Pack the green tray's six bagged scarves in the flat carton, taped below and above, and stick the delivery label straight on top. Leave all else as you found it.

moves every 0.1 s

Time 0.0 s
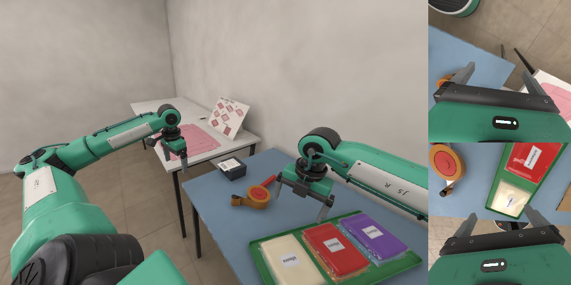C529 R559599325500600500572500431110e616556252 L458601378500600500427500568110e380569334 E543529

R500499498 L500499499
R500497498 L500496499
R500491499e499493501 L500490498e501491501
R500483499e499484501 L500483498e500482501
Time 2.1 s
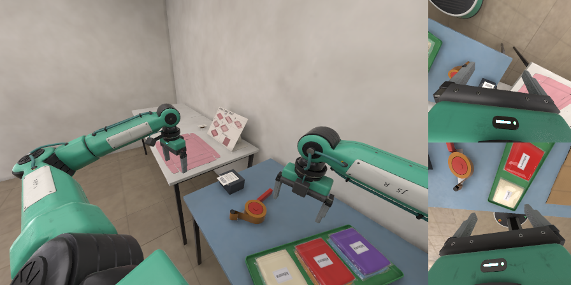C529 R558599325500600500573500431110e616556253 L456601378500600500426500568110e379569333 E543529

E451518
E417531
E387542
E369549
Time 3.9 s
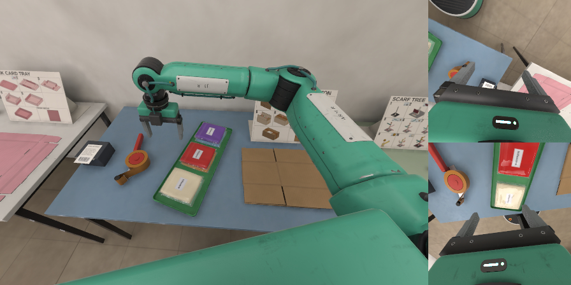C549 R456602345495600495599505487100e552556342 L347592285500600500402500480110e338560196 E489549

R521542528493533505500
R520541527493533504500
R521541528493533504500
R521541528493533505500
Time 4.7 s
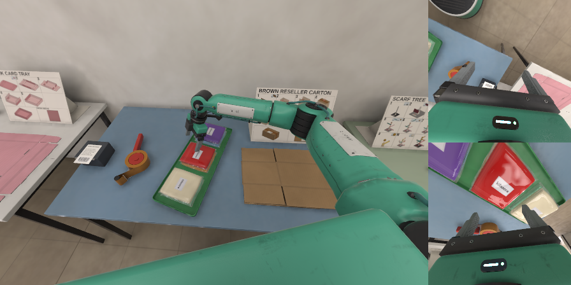C549 R474639370471595490540502409100e574581337 L347592285500600500402500480110e338560196 E489549

R512522516496519503500
R504506505499507501500
hold
hold
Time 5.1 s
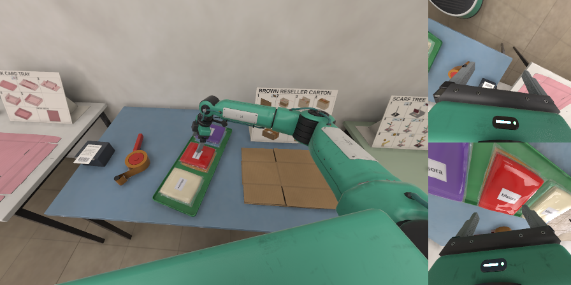C549 R476645375467594492524500403100e577584336 L347592285500600500402500480110e338560196 E489549

hold
R502499499
B498497498
B494490491
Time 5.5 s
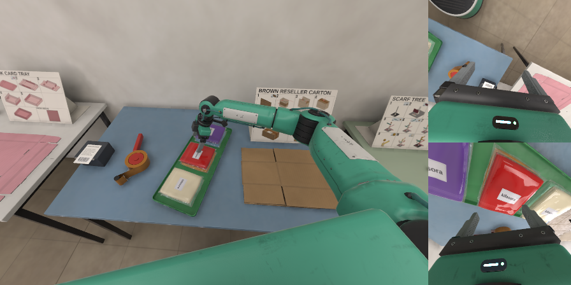C549 R477645374468594492524500403100e577584336 L347592285500600500402500480110e338560196 E489549

R502499499 B487479482
B480468473
B475459465
B471453459
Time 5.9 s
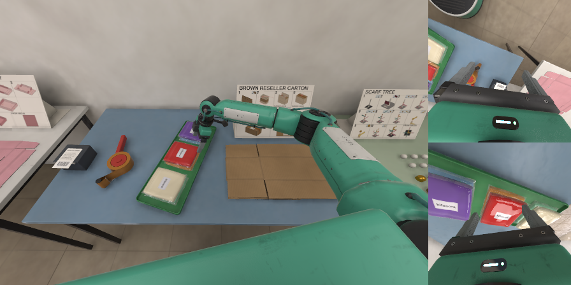C549 R478645374468594492524500403100e578584336 L348591285500600500402500480110e338560196 E489549

B467448456
B466447455
B467448455
B470452458
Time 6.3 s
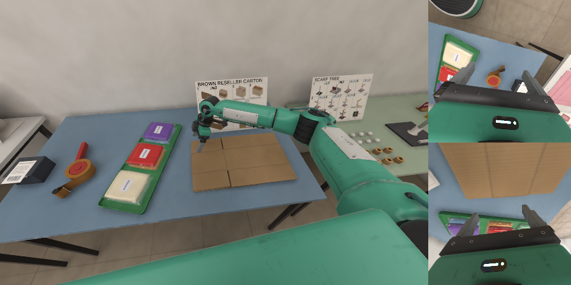C549 R476645374467594492524500403100e576584336 L347591285499600500402499480110e337560196 E489549

B473458463
B478466470
B485475478
B493486488
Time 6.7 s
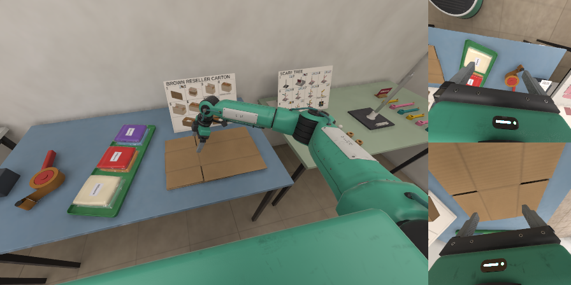C549 R476645375467594492524500403100e575584336 L346591285499600500402499480110e336560196 E488549

hold
hold
hold
hold
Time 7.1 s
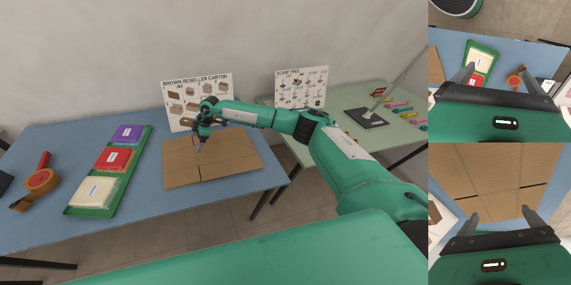C549 R477645374468594492524500403100e577584336 L347592285500600499402500480110e338560196 E489549

hold
hold
hold
hold
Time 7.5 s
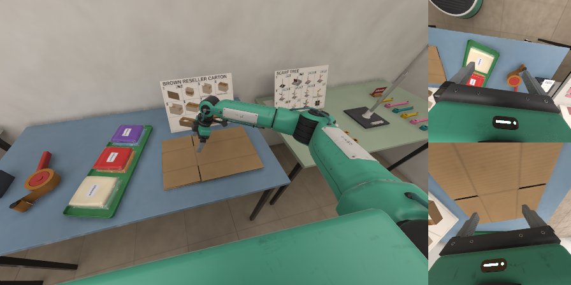C549 R476645375467594492524500403100e577584336 L347592285500600500402500480110e337560196 E489549

hold
L502498499
L509507491499505500490
L523524476498513499500e506518484
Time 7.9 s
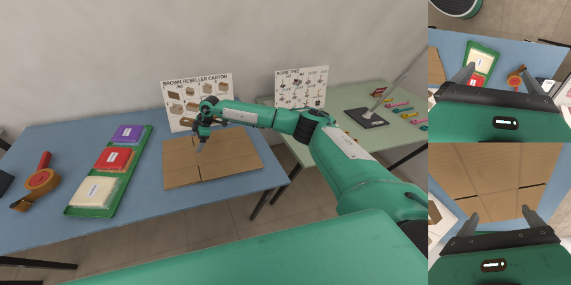C549 R477645374467594492524500403100e577584336 L348593284500600499401500483100e338561195 E489549

L532537465497518499500
L535540463496519498500
L536540463495520497500
L536539463495520496500e514523476
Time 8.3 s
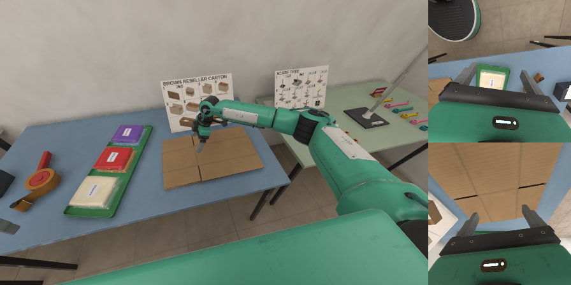C549 R477645375467594492524500403100e577584336 L362610269501600493401502512100e343572183 E489549

L536538463495519494500e515522476
L536539463494518493500
L536539462493517492500
L537538462492516490500e514515481
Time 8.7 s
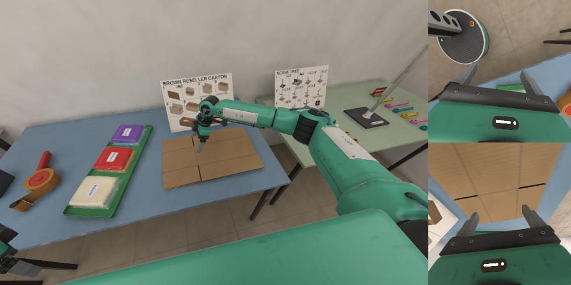C549 R476645375467594492524500403100e577584336 L378627253508598483408514538100e349579173 E489549

L537538462493515489500e516516482
L537538463493513488500
L537538462493511487500
L537538462494510486500e518514482
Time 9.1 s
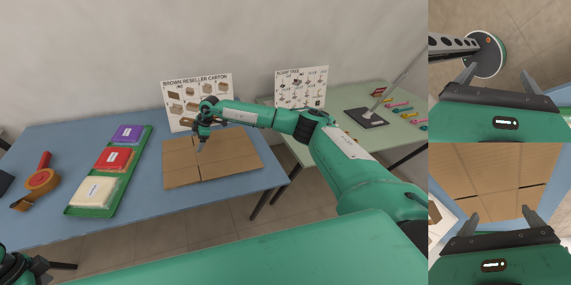C549 R476645375467594492524500403100e576584336 L393645236520593469422534553100e355583165 E489549

L538537465496509486500e522520482
L541537469498509485500e516515488
L543534484504512485500e508515499
L546528508513517485500e505526511
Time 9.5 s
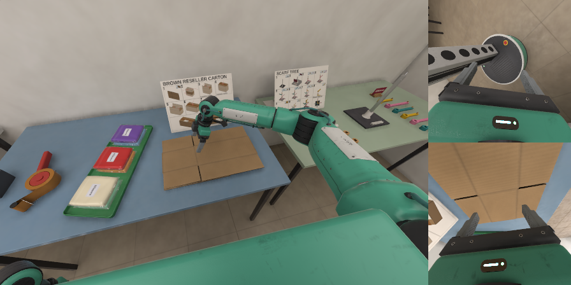C549 R476645375467594492524500403100e576584336 L411661224535586463441551563100e362591160 E489549

L544517533522519487500e500530521
L537506551527519491500e497531528
L532499559529519494500
L530496562529520496500
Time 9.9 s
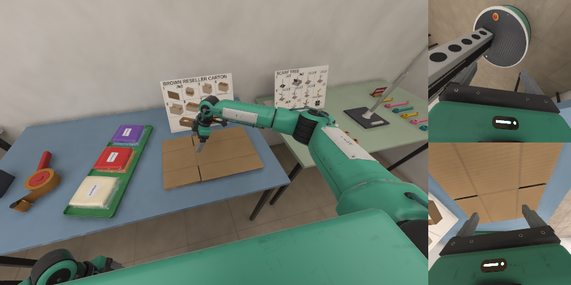C549 R476645375467594492524500403100e576584336 L428666243540590483471530591100e362605170 E489549

L529495562528521499500e511545539
L528495562526522501500e515546544
L529495561524525503500e516544552
L528495560523527505500e517540560
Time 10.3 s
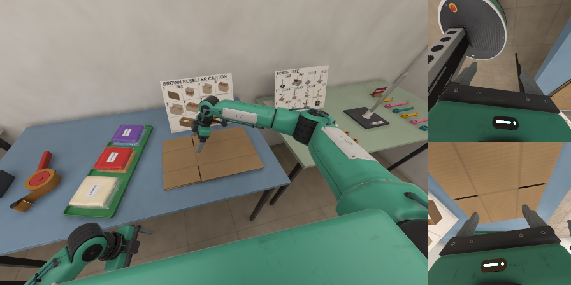C549 R476645375467594492524500403100e576584336 L440665269538592504505493600100e368624190 E489549

L527495559520529509500e517535567
L525495556517531512500e518528574
L523496552514532515500e518519576
L521497547512531518500e519512575
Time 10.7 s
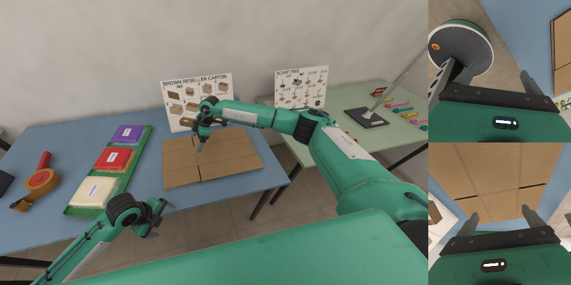C549 R476645374467594492524500403100e576584336 L452664293526596513552474581100e376636220 E489549

L519496544510531519500e519504573
L518496542508531520500
L518496542508531521500
L518496542508531521500
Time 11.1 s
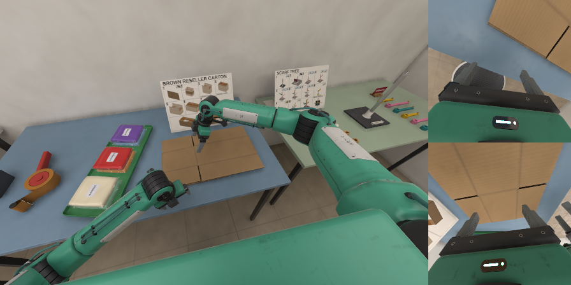C549 R476645374467594492524500403100e576584336 L460663312504598519589488544100e384635250 E489549

L513496533506524516500
L506497515503511508500
hold
hold
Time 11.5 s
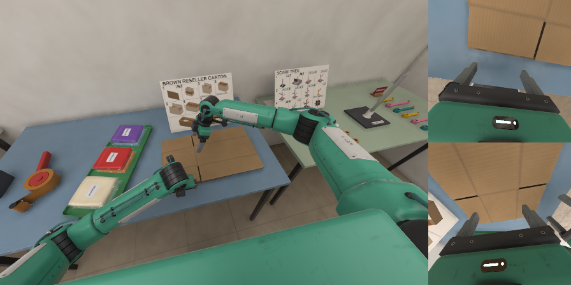C549 R476645374467594492524500403100e576584335 L463662320493597525597501523100e388632263 E489549

hold
hold
hold
hold
L501499498
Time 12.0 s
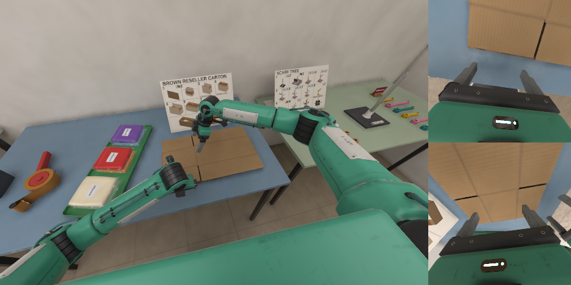C549 R476645374467594492524500403100e576584336 L463662320494597525597500523100e388632263 E489549

hold
hold
hold
R501514499 L501506500
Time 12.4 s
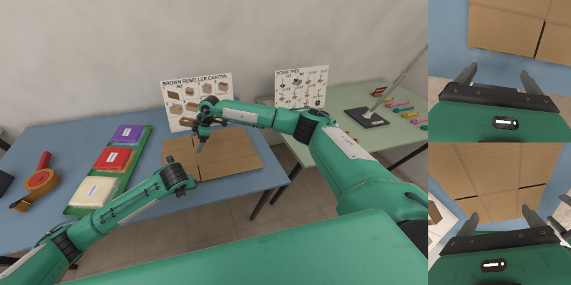C549 R476645374467594492524500403100e576584336 L463662320494597525597500524100e388632263 E489549

R502530500 L501513501
R503537500500501500500 L502516501
R503535500 L502514501
R503533499 L501508500
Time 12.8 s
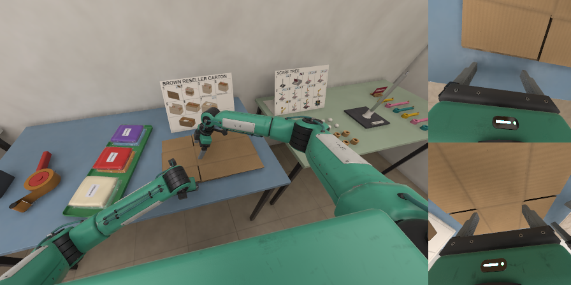C549 R477661375467594492523500403100e575591334 L464668321493597525597501524100e389633261 E489549

R502530499501500501500
R501523500 L500500499
R501516500
R501509499
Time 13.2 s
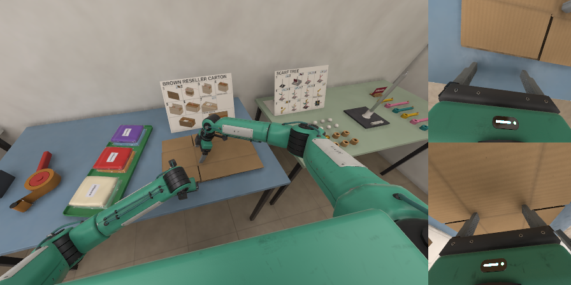C549 R477668376466594492523501403100e573596333 L464669321494597525597500524100e389633262 E489549

hold
hold
R501509499
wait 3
L500499501
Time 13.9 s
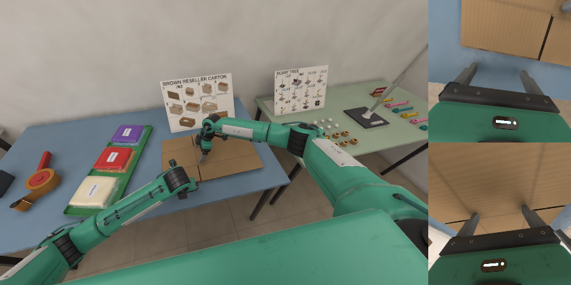C549 R478668376466594492523501403100e573596333 L464669322494597525597500523100e389633262 E489549

hold
hold
hold
L498506507
L496512514500501500500e502501500
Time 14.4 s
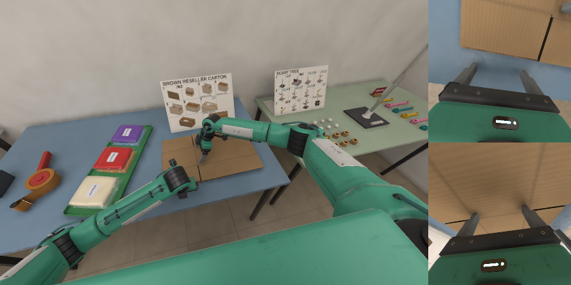C549 R478668376466594492523501403100e573596333 L464670323493597525597501523100e389633262 E489549

L496509514
L498503510
L498501509
L497499509502499500500
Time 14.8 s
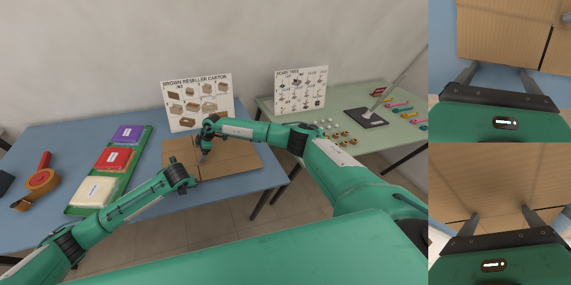C549 R478668376466594492523501403100e573596333 L463672328494597525598500522099e389633263 E489549

L498493507508499502500
L499485504514500504500
R501509498500500499500 L499478506518500505500
L498475510520500505500
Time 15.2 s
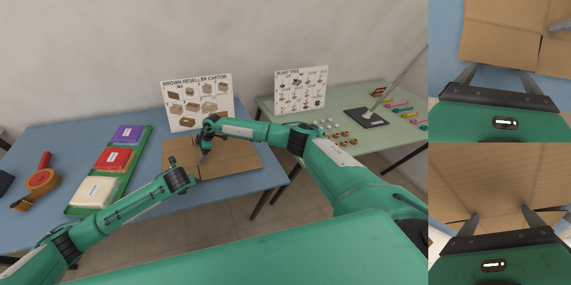C549 R478668376466594493523501403100e573596333 L462667330490591541597501523100e388632263 E489549

L496474515520500504500
L496476517520500504500
L498494512516499503500
L500514504510499502500
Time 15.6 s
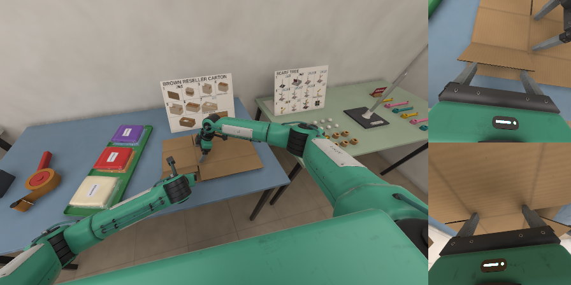C549 R478668376466594493522501403100e573596333 L461659335485576563598501522100e385631263 E489549

L500523501506499501500
L499524504504499500500
L499523506
R503507495500499499471 L499519505
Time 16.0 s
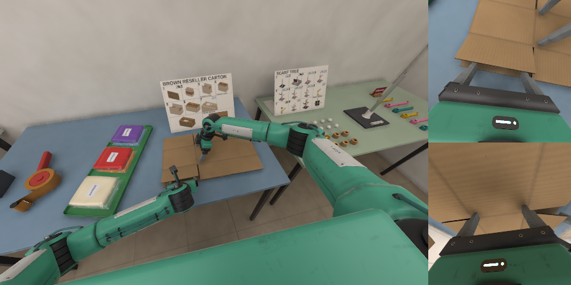C549 R478668377466594493522501402099e573595333 L461669335483572567597501523100e386633259 E489549

R515491498 L500511501
R530475502
R543472510501500498500
R551484512501500496500
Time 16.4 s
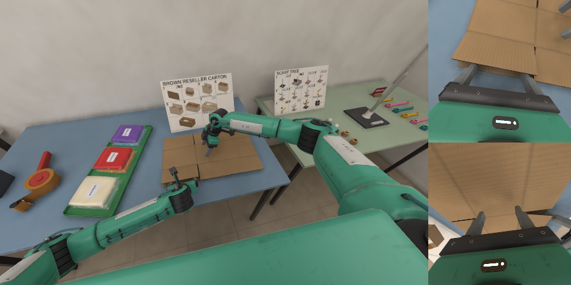C549 R489661378468595493522500403070e583591332 L461670335484571568597500523100e386633258 E489549

R554493513501499495500
R556497513501499494500
R556499514501500494500
R556500514502500494500
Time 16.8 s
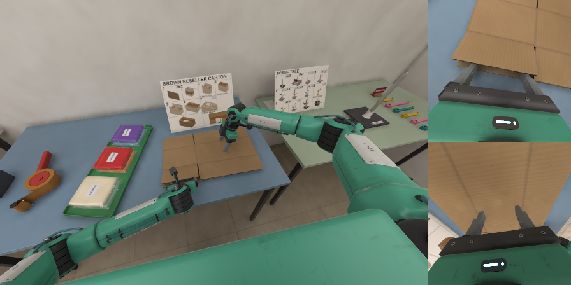C549 R513659383476597495523500403070e597586329 L461670335484571568597499523100e386633258 E489549

R556500514502500494500
R556499513501500494500
R555499513501500494500
R555499513501500494500
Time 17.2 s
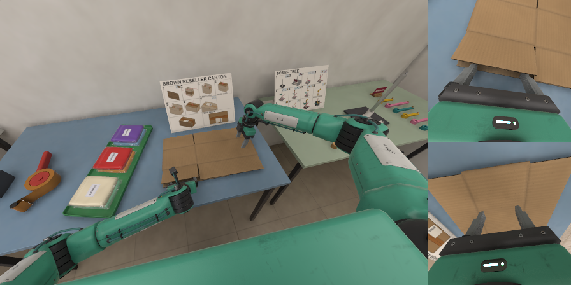C549 R537659389484599497523500403070e607583324 L461670335484571568597500523100e385633258 E489549

R555499513501500494500
R552499513502500495500
R532499508501500497500
R510499502
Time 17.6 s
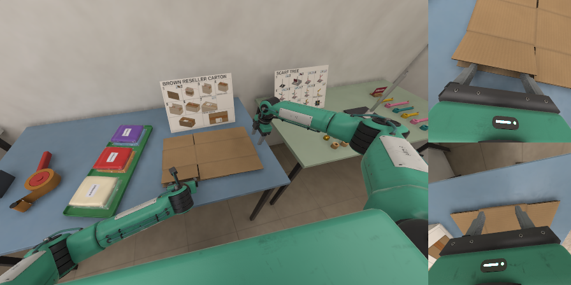C549 R558659394491600498523500403070e614580321 L461670335484571568597500523100e385633258 E489549

hold
hold
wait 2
R499499499
hold
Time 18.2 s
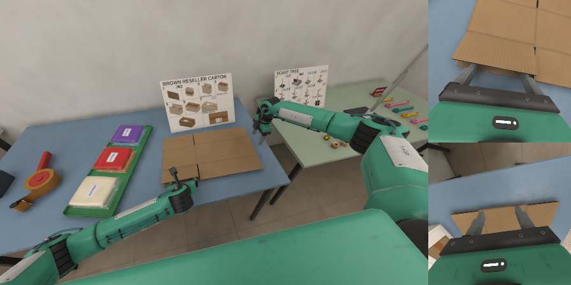C549 R558659394491600498523500403070e614580321 L461670335484571568597499523100e385633258 E489549

hold
hold
R475498494500501502530e491498507 L500502498
R450498488499501504500e483503510 L500500498
R439497486499501505500e478507512 L499497498
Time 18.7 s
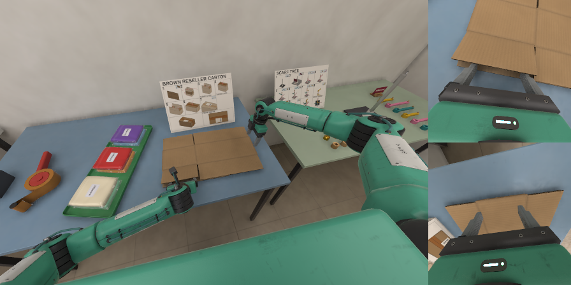C549 R547659392488599498522500402093e610580323 L461670335484572568597500523100e385633257 E489549

R439497485499501506500 L499494498
R440496485499501506500
R441497485499501506500 L501497499
R441497486499501506500 L500499499
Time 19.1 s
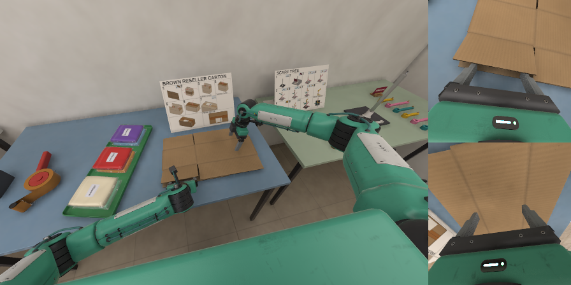C549 R521658386480598496520501402100e601584327 L461668334484572567597501523100e386633258 E489549

R440497486499501506500
R440497486499501505500
R441497485499501505500
R441498486499501506500
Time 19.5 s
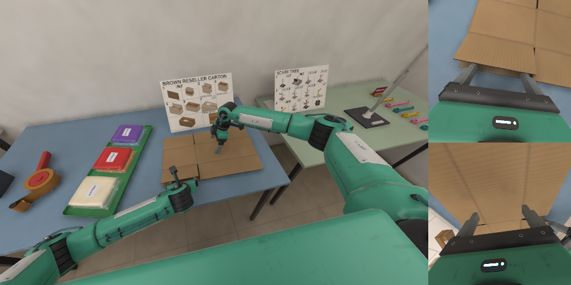C549 R496657380472596495519500402100e587587332 L461668334484572567597501523100e386633258 E489549

R445502487499501506500
R462517491
R481530495500500502500
R495530497
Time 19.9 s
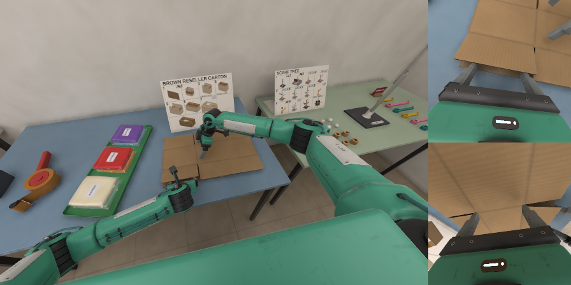C549 R479664377467594494518500402100e575594333 L461668334484572567597501523100e386633258 E489549

R500520499 L501498499499500499500
R501509499 L499494499494501498500
R501505499 L498489499489503497500
L497484502488503497500
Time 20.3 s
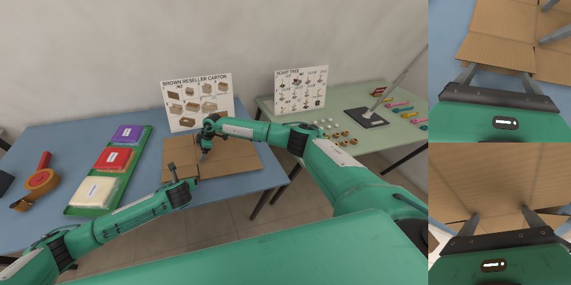C549 R478668378466594494518501402099e573596332 L460666334487578561598500521100e384631260 E489549

L497482504491503498500
L497480509501502500500
L497481512510501502500
L498497507511500503500
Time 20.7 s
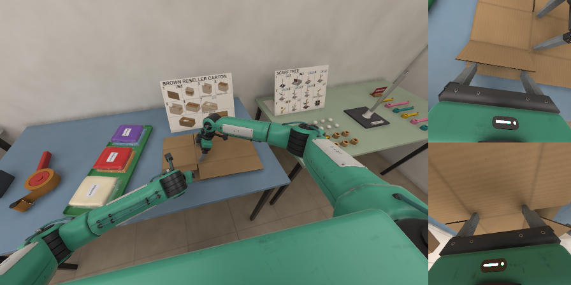C549 R478668378466594494518501402099e573596332 L459659338489579561598500518100e383628263 E489549

L500514500509500502500
L500522497506500502500
L500521499
L500520501502501500500
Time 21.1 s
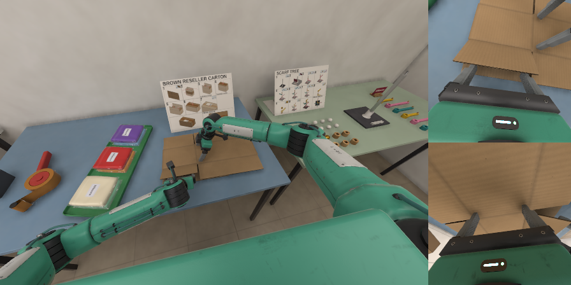C549 R478668378466594494518501402099e573596332 L459666337487573568598500519100e383630260 E489549

R504502498500499500471 L500518501501501500500
R515487500500499499500 L499511500
R530471504
R543471509501500497500
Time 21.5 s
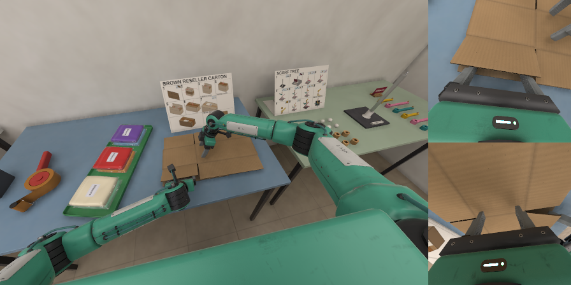C549 R484662378467594494518501402070e580593332 L459670338487571569598500519100e383631258 E489549

R552484510501500495500
R555494510501500495500
R556499510500500495500e530488493
R556500511500500494500
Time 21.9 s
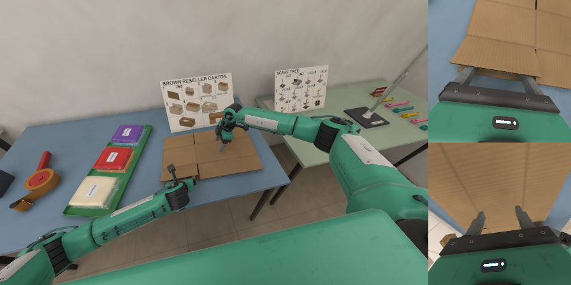C549 R507659382473596496518501402070e594587330 L459670338487571569598500519100e383631258 E489549

R557499511501500494500
R556500510501500494500
R556500511501500494500
R556500511501500494500
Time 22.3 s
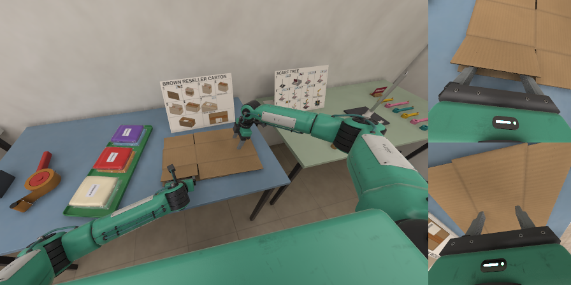C549 R532659387482598497518500402070e606583325 L459670338487571569598500519100e383631258 E489549

R557500511501500494500
R556499510501500494500
R552499509501500495500
R532499506501500497500
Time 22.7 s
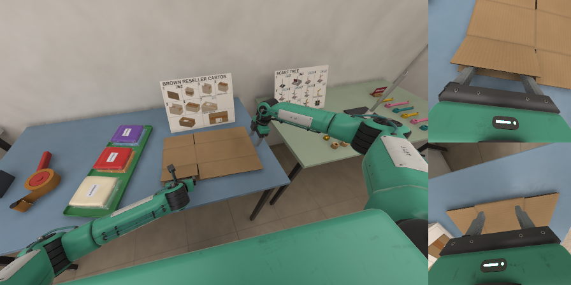C549 R556659391490599498518500402070e615580320 L459670338487571569598500519100e383631258 E489549

hold
hold
R498499499500500499500
R499501499
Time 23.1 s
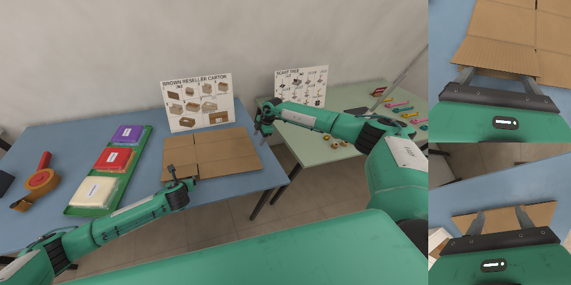C549 R559659392491600499518500402070e616580319 L459670338487571569598500519100e383631258 E489549

R499512499
R500524499500500499500
R500530499500501499500
R499527500
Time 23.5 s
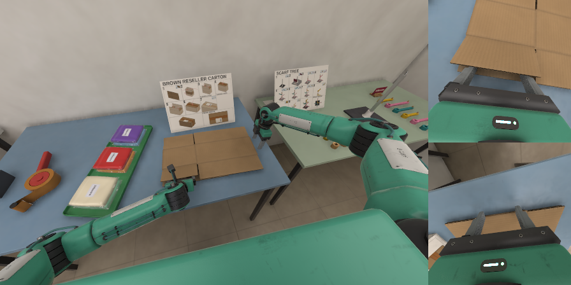C549 R559667392492600499517500402070e613583320 L459670338487571569598500519100e383631258 E489549

R496517498500500504500
R492505498499500509500
R492500498498500511500
R491499498498500511500
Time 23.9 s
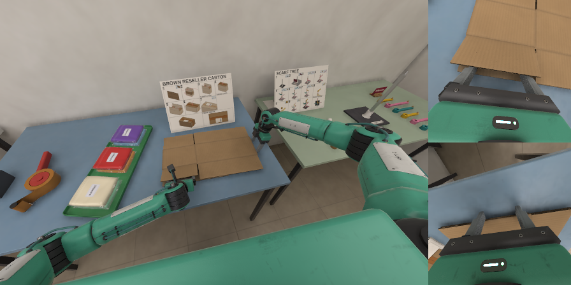C549 R557672392482598497517500401070e613587319 L459670338487571569598500519100e383631258 E489549

R493498498499500509500
R493496498499500508500
R493490498498500509500
R493484498498500510500
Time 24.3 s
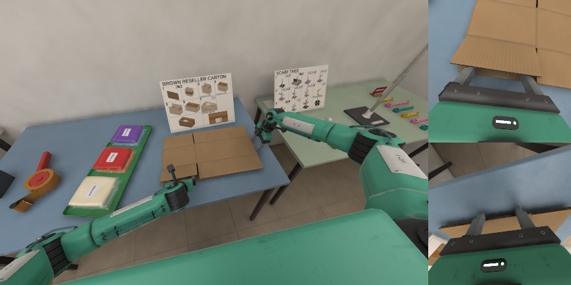C549 R556670392470595495517500401070e615588317 L458670338487571569598500519100e382631258 E489549

R493479497498500510500
R491476497498500511500
R487472496497500514500
R483470495497500517500
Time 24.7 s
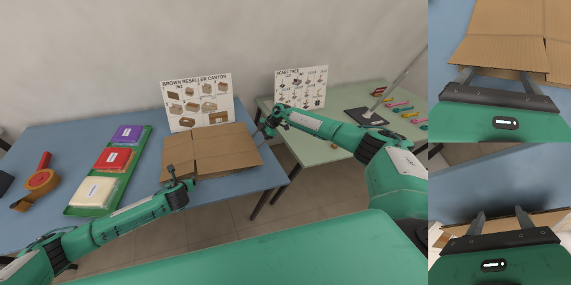C549 R555661391455589493517500401070e618587314 L458670338487571569598500519100e382631258 E489549

R478470494497500519500e503501498
R475472494496500519500
R473476494496500517500
R472480494497500516500 L501505499
